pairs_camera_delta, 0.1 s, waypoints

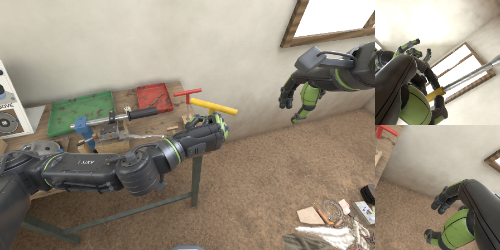R 247 -34 409, 1 68 73, -2 -73 68, 34, tips 15 22 124, 23 72 125, 6 71 126, -10 40 66, -22 39 60. L 61 -23 434, 26 -72 65, -97 -18 18, 2, tips 18 -33 107, 20 -56 108, 7 -46 63, -10 -43 56, -22 -42 51. Base. Head 0 47. Camera 1354, 0 -68 -73

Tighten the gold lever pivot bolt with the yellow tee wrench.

R: position x=+1 y=+1 z=-1 rotation rx=+0.1 ry=+0.5 rz=+0.2 thumb thumb_x=+0 thumb_y=+0 thumb_z=+0 index index_x=+0 index_y=-1 index_z=+0 middle middle_x=+0 middle_y=+0 middle_z=+0 ring ring_x=+0 ring_y=+0 ring_z=+0 little little_x=+0 little_y=-1 little_z=+0 | L: position x=+1 y=+0 z=-2 rotation rx=+0.1 ry=+0.0 rz=+0.1 grip=-2 thumb thumb_x=+1 thumb_y=-7 thumb_z=-4 index index_x=+1 index_y=+8 index_z=-4 middle middle_x=+0 middle_y=+0 middle_z=+0 ring ring_x=+0 ring_y=+0 ring_z=+0 little little_x=+1 little_y=+1 little_z=+1 | base forward=+17 left=+15 turn_left=+3.3
